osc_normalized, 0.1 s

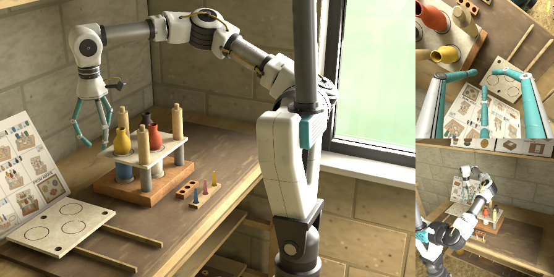R 603 31 234, 0 -3 -100, -2 100 -3, 42, tips 0 -27 199, 24 13 199, -24 13 200. Base. Camera -350 1142 887, 43 -80 -41, -88 -47 -2

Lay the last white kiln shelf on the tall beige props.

[0.028, 0.109, -0.090, -0.011, 0.000, -0.003, 0.53, 0.000, 0.000, 0.000, 0.000, 0.000, 0.000, 0.000, 0.000, 0.000, 0.000, 0.000, 0.000]
